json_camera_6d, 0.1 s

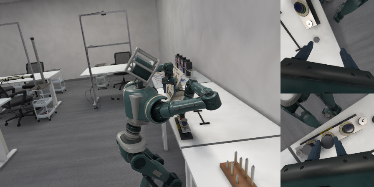R 304 123 1434, -22 89 40, 28 -34 90, 38. L 241 -11 1624, 10 94 32, -80 -11 59, 80. Base. Camera 747, -11 -94 -32
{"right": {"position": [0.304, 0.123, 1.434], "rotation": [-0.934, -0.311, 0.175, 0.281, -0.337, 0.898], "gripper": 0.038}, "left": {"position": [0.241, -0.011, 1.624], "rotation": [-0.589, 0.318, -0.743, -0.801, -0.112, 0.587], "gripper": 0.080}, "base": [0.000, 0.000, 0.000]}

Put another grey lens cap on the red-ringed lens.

{"right": {"position": [0.301, 0.129, 1.437], "rotation": [-0.934, -0.312, 0.176, 0.282, -0.338, 0.898], "gripper": 0.028}, "left": {"position": [0.241, -0.011, 1.624], "rotation": [-0.589, 0.318, -0.743, -0.801, -0.112, 0.587], "gripper": 0.080}, "base": [0.000, 0.000, 0.000]}
